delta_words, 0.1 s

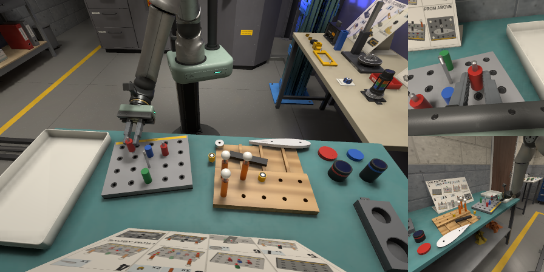R -235 449 437, -8 38 -92, -100 0 9, 20. Base. Camera 538, -1 70 71, 100 1 0

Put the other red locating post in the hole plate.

R down 4 near 1 close 20 B500500500
